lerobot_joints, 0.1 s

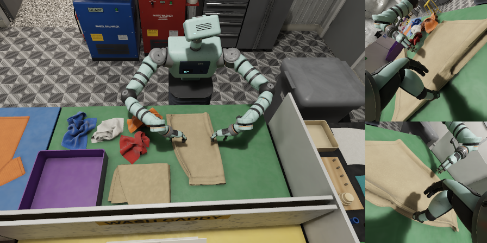R joints 72 50 -45 83 127 -88 -24, 570 -123 866, 0 3 -100, 0 100 3, 53, tips 13 7 105, 18 72 105, 4 72 105. L joints 83 56 -64 84 135 -74 -32, 569 118 867, 0 -3 -100, 0 100 -3, 53, tips 13 -6 104, 18 -72 105, 4 -72 105. Torso joints 161. Base. Camera 1206 -182 1953, -58 7 -81, 6 100 5
{"right_j1.pos": 72.1, "right_j2.pos": 49.9, "right_j3.pos": -44.7, "right_j4.pos": 83.1, "right_j5.pos": 127.3, "right_j6.pos": -88.2, "right_j7.pos": -24.1, "right_grip.pos": 65, "right_thumb_x.pos": 12.6, "right_thumb_y.pos": 6.7, "right_thumb_z.pos": 104.5, "right_index_x.pos": 17.9, "right_index_y.pos": 72.0, "right_index_z.pos": 105.1, "right_middle_x.pos": 3.7, "right_middle_y.pos": 72.0, "right_middle_z.pos": 105.5, "left_j1.pos": 82.7, "left_j2.pos": 55.8, "left_j3.pos": -63.7, "left_j4.pos": 83.6, "left_j5.pos": 135.3, "left_j6.pos": -74.3, "left_j7.pos": -32.0, "left_grip.pos": 66, "left_thumb_x.pos": 12.7, "left_thumb_y.pos": -6.4, "left_thumb_z.pos": 104.4, "left_index_x.pos": 17.9, "left_index_y.pos": -72.0, "left_index_z.pos": 105.3, "left_middle_x.pos": 3.6, "left_middle_y.pos": -72.2, "left_middle_z.pos": 105.2, "t1.pos": 161.4, "forward.pos": 0.0, "left.pos": 0.0, "turn_left.pos": 0.0}

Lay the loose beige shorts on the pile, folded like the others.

{"right_j1.pos": 69.6, "right_j2.pos": 49.3, "right_j3.pos": -43.8, "right_j4.pos": 83.0, "right_j5.pos": 126.5, "right_j6.pos": -86.5, "right_j7.pos": -26.4, "right_grip.pos": 65, "right_thumb_x.pos": 12.5, "right_thumb_y.pos": 6.8, "right_thumb_z.pos": 104.6, "right_index_x.pos": 17.9, "right_index_y.pos": 72.5, "right_index_z.pos": 105.1, "right_middle_x.pos": 3.8, "right_middle_y.pos": 71.8, "right_middle_z.pos": 105.5, "left_j1.pos": 81.5, "left_j2.pos": 55.1, "left_j3.pos": -64.8, "left_j4.pos": 83.5, "left_j5.pos": 135.0, "left_j6.pos": -70.9, "left_j7.pos": -34.6, "left_grip.pos": 67, "left_thumb_x.pos": 12.8, "left_thumb_y.pos": -5.9, "left_thumb_z.pos": 104.4, "left_index_x.pos": 17.9, "left_index_y.pos": -72.7, "left_index_z.pos": 105.3, "left_middle_x.pos": 3.7, "left_middle_y.pos": -71.7, "left_middle_z.pos": 105.4, "t1.pos": 160.8, "forward.pos": 0.0, "left.pos": 0.0, "turn_left.pos": 0.0}
